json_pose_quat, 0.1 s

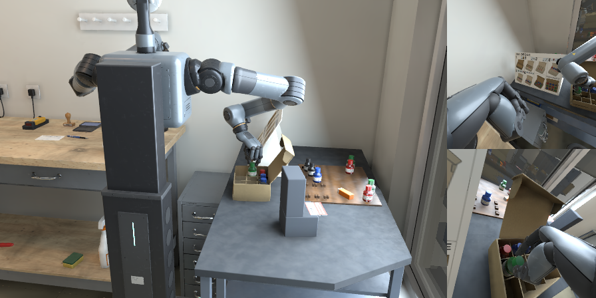R 288 -358 103, 0 0 -100, -60 -80 0, 8, tips 16 28 123, 25 61 125, 6 45 63, -13 42 57. L 420 -18 396, -26 -19 -95, -78 62 9, 0, tips 24 -44 80, 23 -47 124, 6 -44 75, -13 -40 67. Base. Camera -1327 -502 723, 93 16 -33, 17 -99 0
{"right": {"position": [0.288, -0.358, 0.103], "rotation": [0.002, -0.948, 0.318, 0.002], "gripper": 0.008, "thumb": [0.016, 0.028, 0.123], "index": [0.025, 0.061, 0.125], "middle": [0.006, 0.045, 0.063], "ring": [-0.013, 0.042, 0.057]}, "left": {"position": [0.420, -0.018, 0.396], "rotation": [0.160, 0.436, -0.885, 0.026], "gripper": 0.000, "thumb": [0.024, -0.044, 0.080], "index": [0.023, -0.047, 0.124], "middle": [0.006, -0.044, 0.075], "ring": [-0.013, -0.040, 0.067]}, "base": [0.000, 0.000, 0.000]}

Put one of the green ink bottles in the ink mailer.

{"right": {"position": [0.287, -0.358, 0.080], "rotation": [0.001, -0.948, 0.318, 0.001], "gripper": 0.000, "thumb": [0.018, 0.037, 0.121], "index": [0.024, 0.051, 0.122], "ring": [-0.013, 0.041, 0.058]}, "left": {"thumb": [0.023, -0.044, 0.081], "index": [0.023, -0.048, 0.124]}}
